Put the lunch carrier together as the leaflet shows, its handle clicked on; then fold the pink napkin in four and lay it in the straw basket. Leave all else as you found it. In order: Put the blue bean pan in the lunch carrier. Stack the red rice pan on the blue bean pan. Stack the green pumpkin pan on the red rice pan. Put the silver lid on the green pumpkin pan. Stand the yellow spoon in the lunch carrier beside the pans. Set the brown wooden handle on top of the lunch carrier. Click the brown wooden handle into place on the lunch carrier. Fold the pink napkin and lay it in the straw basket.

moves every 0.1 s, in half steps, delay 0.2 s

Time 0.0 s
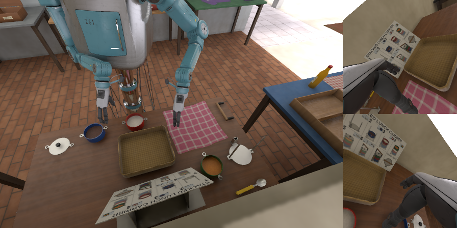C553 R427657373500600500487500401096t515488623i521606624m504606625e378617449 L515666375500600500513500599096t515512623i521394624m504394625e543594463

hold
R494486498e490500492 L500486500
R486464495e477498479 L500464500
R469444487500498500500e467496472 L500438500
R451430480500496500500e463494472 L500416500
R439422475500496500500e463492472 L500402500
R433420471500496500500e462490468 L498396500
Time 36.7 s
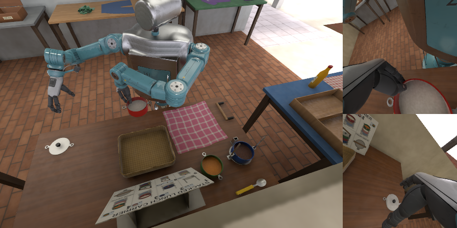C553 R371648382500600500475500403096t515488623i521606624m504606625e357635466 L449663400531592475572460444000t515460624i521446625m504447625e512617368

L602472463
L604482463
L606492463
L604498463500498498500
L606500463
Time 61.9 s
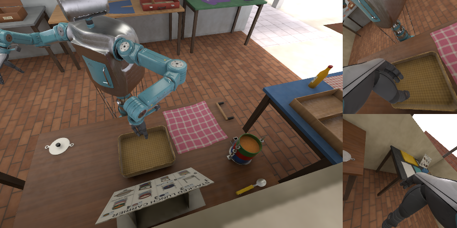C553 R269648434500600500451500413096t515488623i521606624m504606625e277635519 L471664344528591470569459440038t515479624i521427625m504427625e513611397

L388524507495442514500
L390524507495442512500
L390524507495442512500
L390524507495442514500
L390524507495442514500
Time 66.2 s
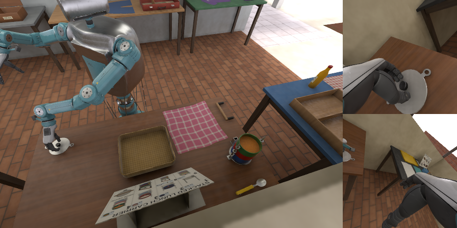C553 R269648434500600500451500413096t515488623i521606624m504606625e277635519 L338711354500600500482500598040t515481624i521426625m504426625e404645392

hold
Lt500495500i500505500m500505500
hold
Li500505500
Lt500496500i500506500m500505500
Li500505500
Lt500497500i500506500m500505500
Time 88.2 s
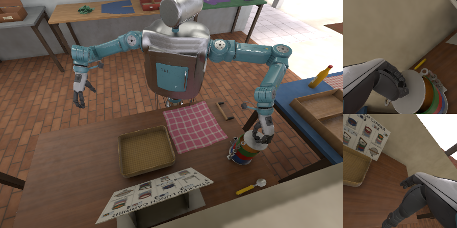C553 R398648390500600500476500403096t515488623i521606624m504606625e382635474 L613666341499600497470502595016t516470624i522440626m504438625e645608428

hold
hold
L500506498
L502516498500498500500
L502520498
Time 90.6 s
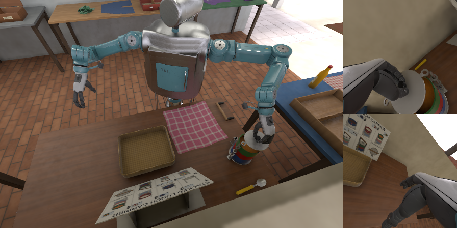C553 R398648390500600500476500403096t515488623i521606624m504606625e382635474 L614665340498600497470502595016t516471624i522441625m504438625e645608428

hold
L490498500500498500500
L482498503
L486498503
hold
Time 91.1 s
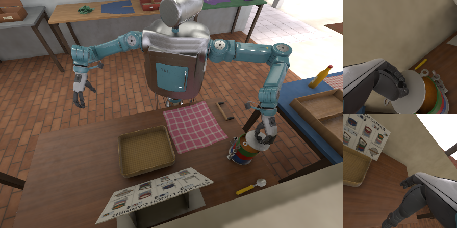C553 R398648390500600500476500403096t515488623i521606624m504606625e382635474 L615666340495600497469501595016t516471624i522441625m504438625e645608429

hold
L498500500
hold
Lm501503499
hold
L502504500
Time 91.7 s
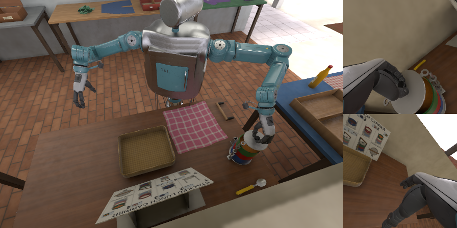C553 R398648390500600500476500403096t515488623i521606624m504606625e382635474 L613666341495600497469501595016t516471624i522441625m504438625e645608428

L504512498
L504518498498502502500
L502520500
L500516502500500500500
hold
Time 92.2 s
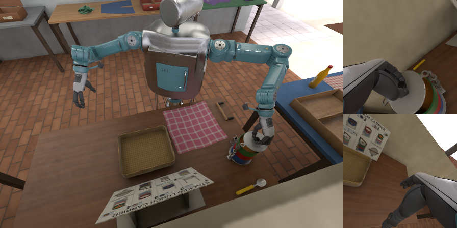C553 R398648390500600500476500403096t515488623i521606624m504606625e382635474 L614668340494600497470501595016t516471624i522441625m505439625e645608428

hold
hold
L502490500
L500480500
L500476500
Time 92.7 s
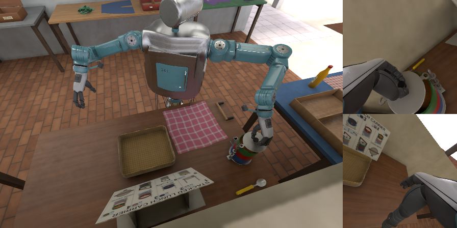C553 R398648390500600500476500403096t515488623i521606624m504606625e382635474 L613670340495600497470501595016t516471624i522441625m505438625e645608428

L500478500
L500486500
hold
hold
hold
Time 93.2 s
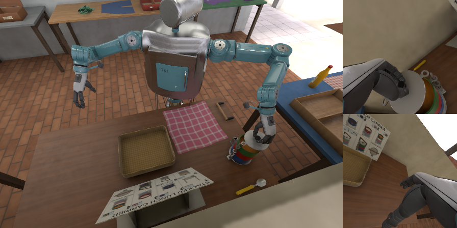C553 R398648390500600500476500403096t515488623i521606624m504606625e382635474 L613665340495600497470501595016t516471624i522441625m505438625e645608429

hold
L500502500500500504500
L502504500498500508500
L504506500498500508500
L504506500498500508500
hold
L500500500
hold
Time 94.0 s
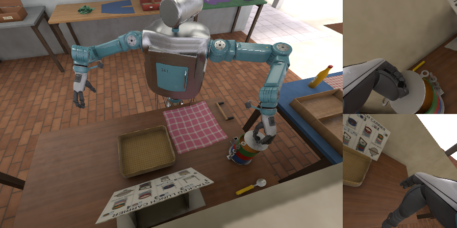C553 R398648390500600500476500403096t515488623i521606624m504606625e382635474 L614666340489599496470500595016t516471624i522441625m505438625e645607430

Lt501489497i499506498m500504498
hold
hold
L500506500502500502500
L502514500504500502500
L502518500
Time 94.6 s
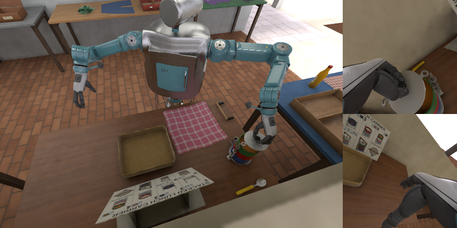C553 R398648390500600500476500403096t515488623i521606624m504606625e382635474 L614666340488599496470500595016t516471624i521440625m504439625e645607430

L502518500
L502512502
hold
hold
hold
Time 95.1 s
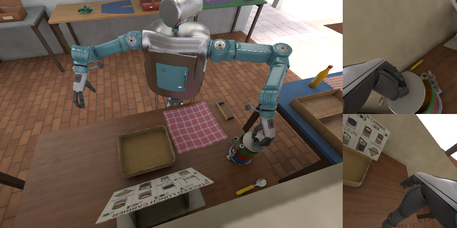C553 R398648390500600500476500403096t515488623i521606624m504606625e382635474 L614670340487599498470498595016t517471624i521440625m504439625e645607429

L502490500
L502480500
L500476500
L498478500
L498486500
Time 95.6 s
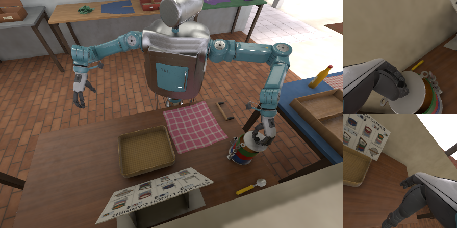C553 R398648390500600500476500403096t515488623i521606624m504606625e382635474 L614667340487599498470498595016t517471624i521440625m504439625e645607429

hold
hold
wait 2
L494500500498504504500
L488502503496506508500
L486504505494506508500
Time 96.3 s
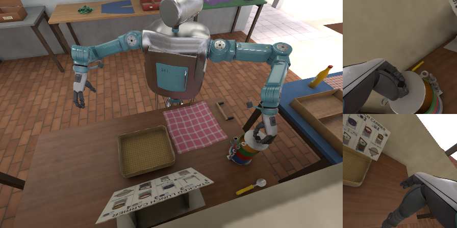C553 R398648390500600500476500403096t515488623i521606624m504606625e382635474 L614665340487599498470498595016t517471624i521440625m504439625e645607430

L488504503494506506500
hold
L498500500
hold
hold
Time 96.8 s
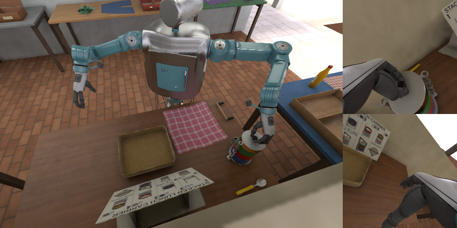C553 R398648390500600500476500403096t515488623i521606624m504606625e382635474 L611666341482598495475500597016t517471624i521440625m504438625e645606432

L506500500500500502500
L510500500t499490498m500503499
hold
hold
hold
L498508500
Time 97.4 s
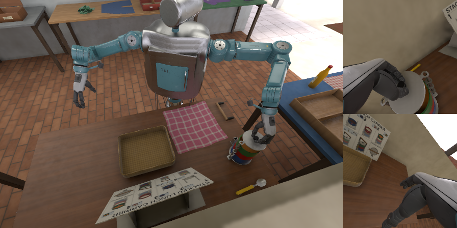C553 R398648390500600500476500403096t515488623i521606624m504606625e382635474 L612666341481598495474500597016t516471624i521440625m504438625e646606432

L496516500
L496520500
L496524502
L498522502
hold
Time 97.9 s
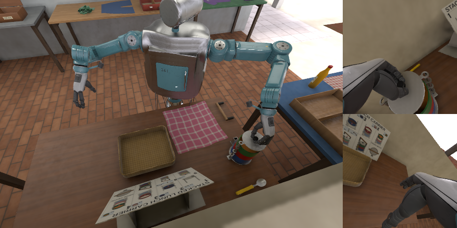C553 R398648390500600500476500403096t515488623i521606624m504606625e382635474 L611667340481598494474501597016t515470625i521441625m504438625e645606432

hold
L500510502502500500500
L500500502
L500492500500500500500
L500484500
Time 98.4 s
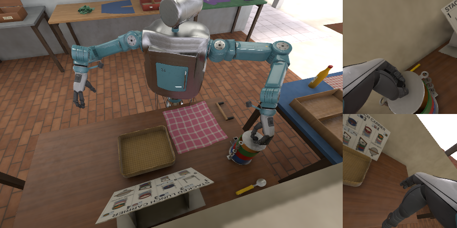C553 R398648390500600500476500403096t515488623i521606624m504606625e382635474 L611667340481598494475501597016t515471625i521441625m504438624e645606432

L500486500
L500494500
hold
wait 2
L506502500500494496500
L510504500500490492500
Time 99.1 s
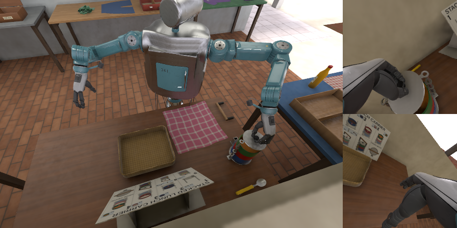C553 R398648390500600500476500403096t515488623i521606624m504606625e382635474 L611665340481598494475501597016t515471625i521441625m504438625e646606432

L512506499502488492500
L510504500502490492500
L506502500
L502500502500498498500
hold
